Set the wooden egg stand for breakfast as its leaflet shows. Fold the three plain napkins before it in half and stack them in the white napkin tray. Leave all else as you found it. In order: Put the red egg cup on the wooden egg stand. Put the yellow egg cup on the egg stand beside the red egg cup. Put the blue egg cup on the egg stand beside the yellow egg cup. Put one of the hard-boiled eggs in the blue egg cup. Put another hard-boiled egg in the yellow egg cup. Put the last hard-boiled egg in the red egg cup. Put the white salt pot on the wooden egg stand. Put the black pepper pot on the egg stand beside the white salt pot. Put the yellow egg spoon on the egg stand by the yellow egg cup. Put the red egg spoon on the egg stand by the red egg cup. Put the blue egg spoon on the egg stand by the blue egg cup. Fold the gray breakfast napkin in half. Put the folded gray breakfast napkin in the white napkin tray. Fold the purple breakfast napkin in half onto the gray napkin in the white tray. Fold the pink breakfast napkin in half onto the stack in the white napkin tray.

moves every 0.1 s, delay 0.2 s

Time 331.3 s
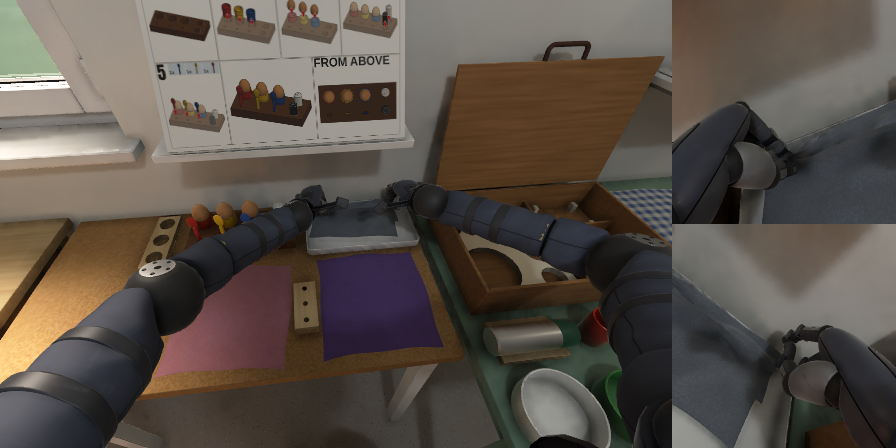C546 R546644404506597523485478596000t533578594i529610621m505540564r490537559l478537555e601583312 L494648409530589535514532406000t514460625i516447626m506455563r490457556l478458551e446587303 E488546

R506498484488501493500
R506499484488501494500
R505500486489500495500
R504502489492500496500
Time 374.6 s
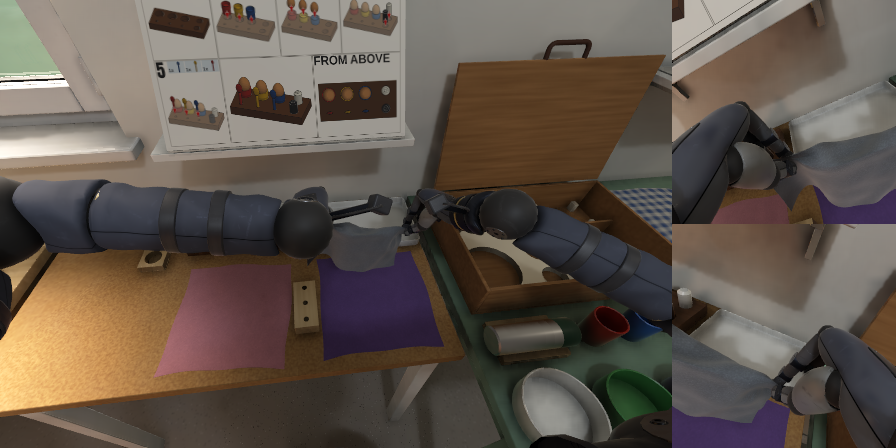C546 R540615361466593512490484598000t514540625i517552626m506545563r490543556l478541551e624586284 L497607353516595526520523405000t514460625i516447626m506455563r490457556l478458551e415555304 E488546

R505496501501499493500 L502508503499503498500
R503496501500500494500 L502507503499502499500e500500500
R503497501500500495500 L502505502500502499500e500499500
R502499501501500497500 L501503501e501502500
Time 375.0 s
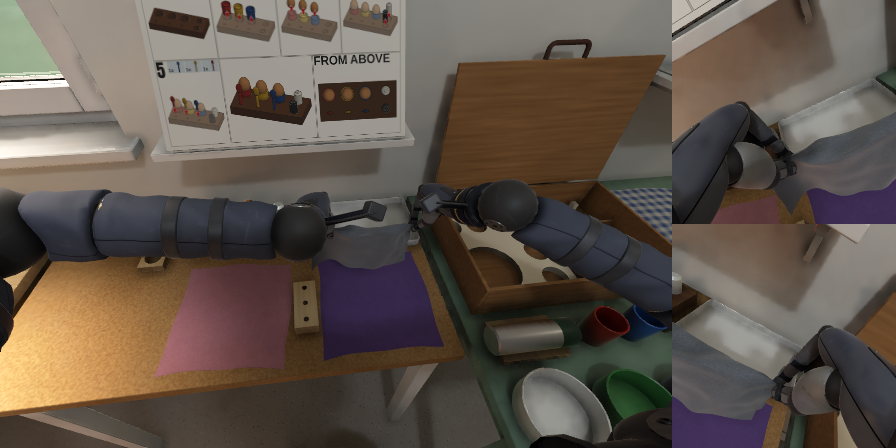C546 R543613362478597514487483598000t514540625i517552626m506545563r490543556l478541551e623585286 L498611355520595524516521404000t514460625i516447626m506455563r490457556l478458551e414557304 E488546

R501499500 L500502500
R500499500500500499500 L500501500
hold
L500500500
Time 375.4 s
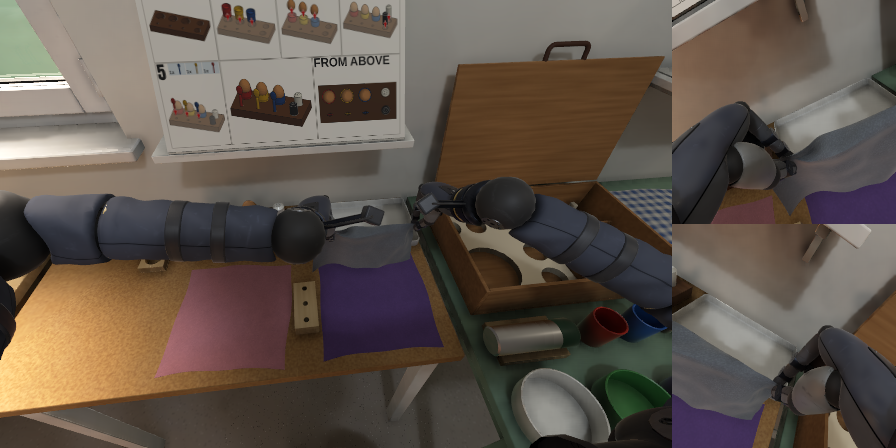C546 R544613362482597515486483598000t514540625i516552626m506545563r490543556l478541551e622586287 L499613355521595524515521403000t514460625i516447626m506455563r490457556l478458551e414558304 E488546

hold
hold
hold
hold
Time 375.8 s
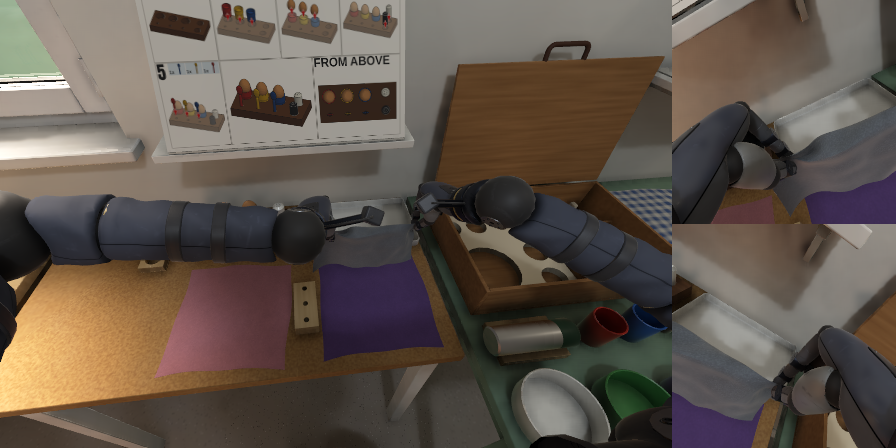C546 R544613362482597514486483598000t514540625i516552626m506545563r490543556l478541551e622586287 L499613355521595524515521403000t514460625i516447626m506455563r490457556l478458551e414558304 E488546

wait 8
L500500501
R500500501 L500501501
R500501503 L500503502499501500500
R500502504500500499500 L500504504
R500504506500500498500 L500506506500500499500
R500505509500500498500 L500508508500500498500
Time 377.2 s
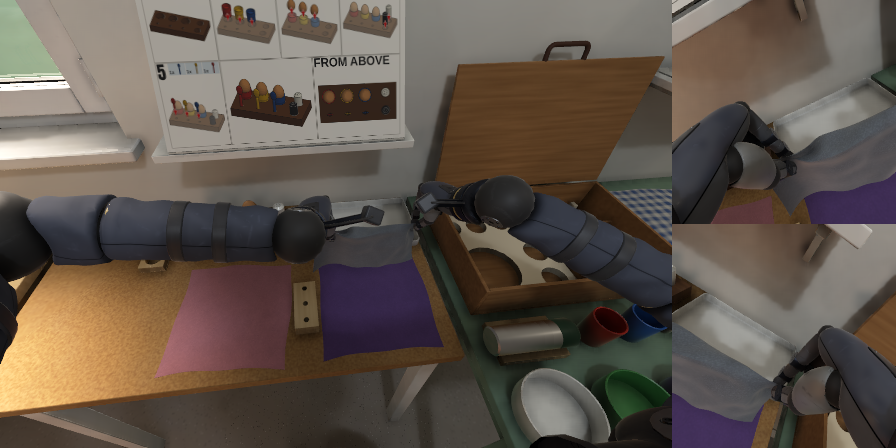C546 R544614363482597514486483598000t514540625i516552626m506545563r490543556l478541551e622586288 L499614356521595523514521403000t514460625i516446626m506455563r490457556l478458551e414559304 E488546

R500507511501500498500 L500511511499500498500
R500508513501500497500 L500512513499500498500
R500508514501501497500 L500513513500499498500
R499507514501501497500 L500512513500499498500
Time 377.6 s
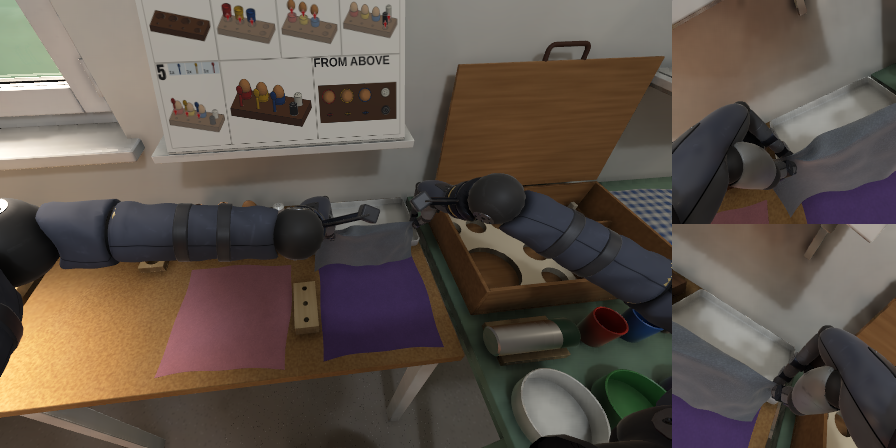C546 R544616367486598515485483597000t513540625i516552626m506545563r490543556l478541551e619589290 L499619360523595522515519403000t514460625i516446626m506455563r490457556l478458551e415562304 E488546

R500508514501501497500 L500513513500500498500e505507501
R500508515501501497500 L500512514500500498500e505506501
R500507515 L500511514500500498500e503507500
R499507515501500498500 L499510515500500498500e503507500
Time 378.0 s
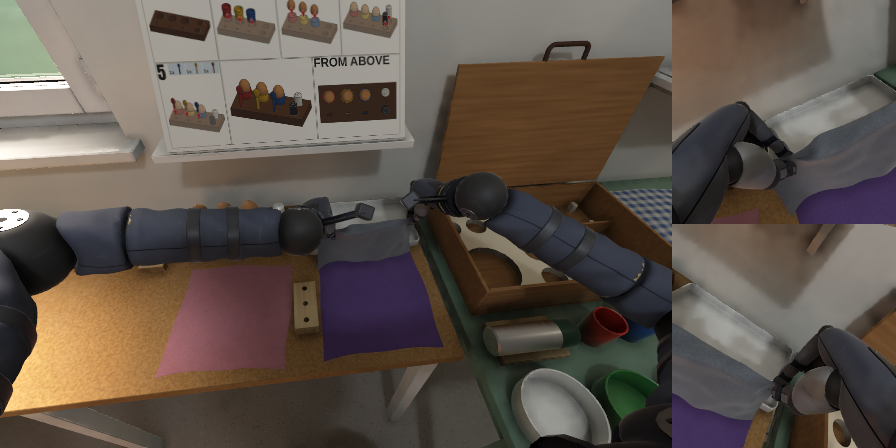C546 R545620374491598516486483598000t513540625i516552626m506545563r490543556l478541551e615592294 L499624366526594522516518403000t514460625i516447626m506455563r490457556l478458551e417566304 E488546

R499506515501500497500 L499508515501500498500e505506501
R499506515501501497500 L499506514501499498500
R499506515501501498500 L499506514501499498500
R499506515501500498500 L499506514
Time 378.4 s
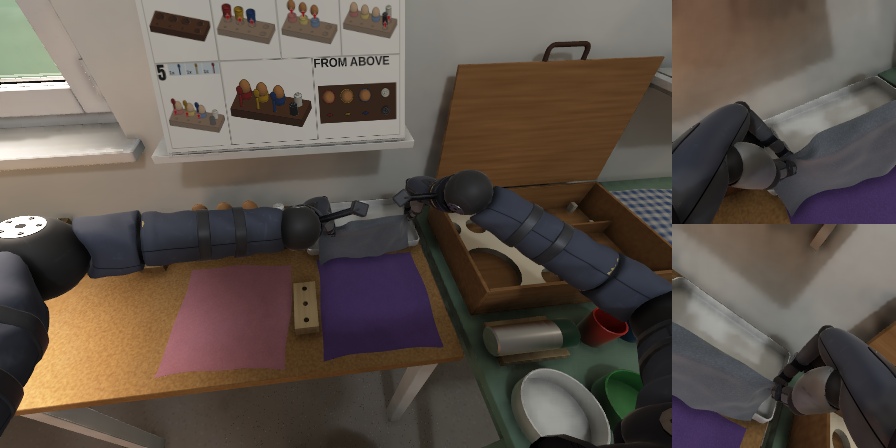C546 R544623381495598517486483597000t513540625i516552626m506545563r490543556l478541551e611594297 L499629373529593522516518403000t514460625i516447626m506455563r490457556l478458551e419569304 E488546

R500506515501500499500 L498505514501499499500
R500506515502500499500 L498504513
R499506514e490507505 L498505512501500500500
R499506513 L499505512501500500500
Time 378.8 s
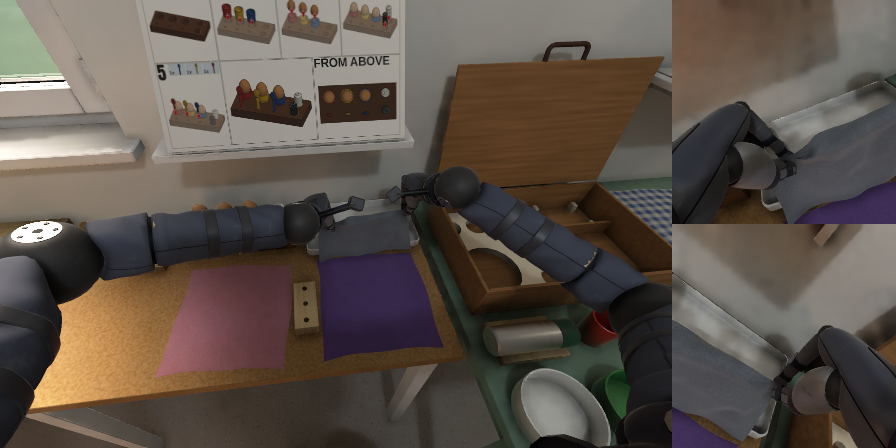C546 R544626388497598518486482597000t513540625i516552626m506545563r490543556l478541551e607596300 L499631379530592524518519403000t514460625i516447626m506455563r490457556l478458551e421571305 E488546

R500507513 L498505512501499500500
R500507514501500500500 L498505512501499500500e508502502
R500506513 L498505511501499500500e509500503
R499506512501501500500 L499504511
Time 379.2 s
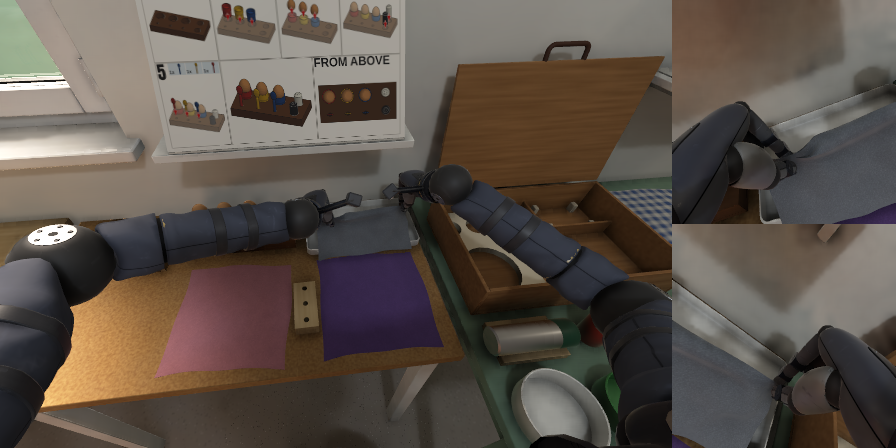C546 R544629394497598519486481597000t513540625i516552626m506545563r490543556l478541551e603597302 L498633385530592525519520404000t514460625i516447626m506455563r490457556l478458551e424572305 E488546

R500507511 L498504511501499500500
R500508511501500500500 L498505510
R500507511 L498506509
R500507510 L499506509501500500500
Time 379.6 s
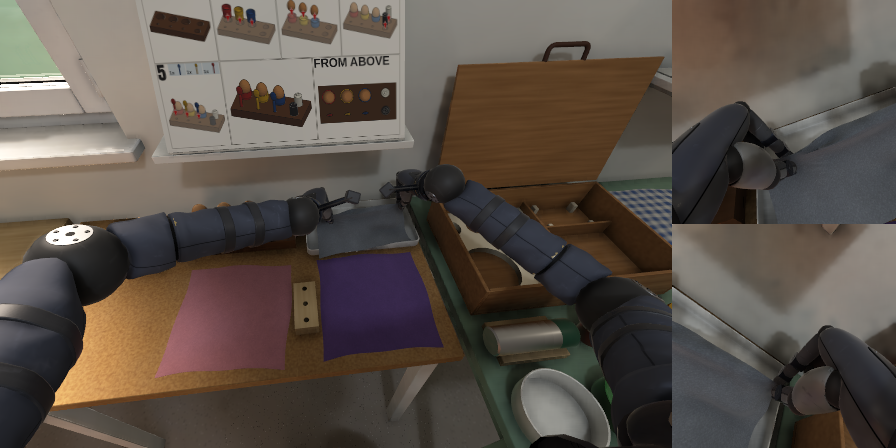C546 R544632399497598520486480597000t514540625i516552626m506545563r490543556l478541551e600598304 L497636390529592526520521404000t514460625i516447626m506455563r490457556l478458551e427574306 E488546

R500507510501500500500 L499506509501499500500
R500507510 L498505509501499500500
R500508510501500500500 L498505509
R500508510 L498506509
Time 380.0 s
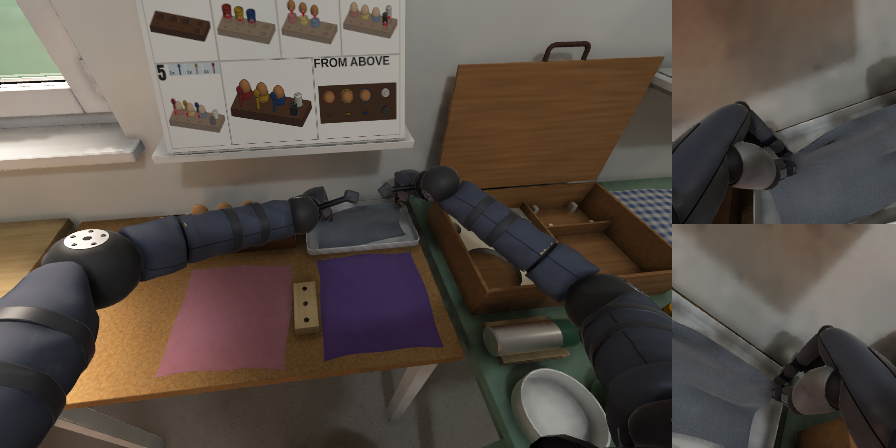C546 R544636404497598521486479597000t514540625i516552626m506545563r490543556l478541551e597599306 L497638394529592527520522405000t514460625i516447626m506455563r490457556l478458551e431576306 E488546

R500508509 L498506508501499500500
R500507509501500500500 L498506507
R500507508 L498506507
R500507507 L498506507
